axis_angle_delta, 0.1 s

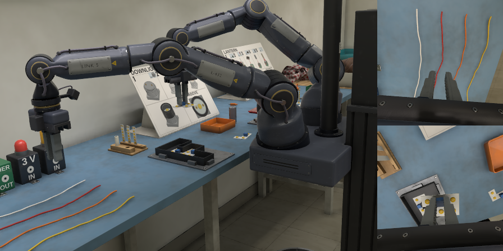R 451 154 167, -1 0 -100, -31 -95 1, 13. L 420 713 143, -1 0 -100, -100 0 1, 18. Base. Camera -488 1276 486, 61 -75 -27, -78 -62 -6

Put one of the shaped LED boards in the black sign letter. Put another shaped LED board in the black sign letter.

right position: -0.5 5.0 -1.0; rotation: 0.02 -0.02 1.00 15.0; gripper: 0.7
left position: 0.0 0.0 0.0
base: 0.0 0.0 0.0
